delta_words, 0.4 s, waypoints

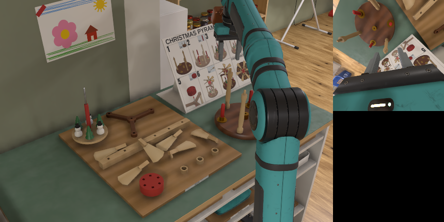R 222 597 1269, 1 100 0, -99 1 -14, 50. Camera 848, 0 55 84, 100 0 0

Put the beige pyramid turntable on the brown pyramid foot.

R left 116 up 8 near 40 cw 8
